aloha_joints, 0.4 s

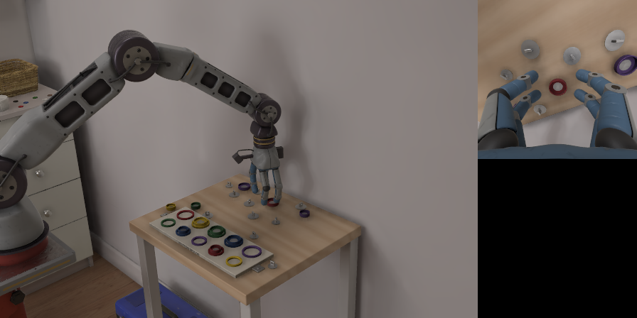R joints 22 50 76 0 54 -88, 926 -254 840, 0 0 -100, 41 91 0, 58, tips 18 -37 147, 18 37 147, -18 37 146, -18 -37 147. Torso joints 357. Base. Camera -123 -1353 1634, 60 69 -41, 74 -67 -5
[0.386, 0.867, 1.335, 0.003, 0.943, -1.534, 0.46, 0.018, -0.037, 0.147, 0.018, 0.037, 0.147, -0.018, 0.037, 0.146, -0.018, -0.037, 0.147, 0.357, 0.000, 0.000, 0.000]

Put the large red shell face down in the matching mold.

[0.388, 0.870, 1.335, 0.010, 0.932, -1.531, 0.46, 0.018, -0.037, 0.147, 0.018, 0.037, 0.147, -0.018, 0.037, 0.146, -0.018, -0.037, 0.147, 0.357, 0.000, 0.000, 0.000]
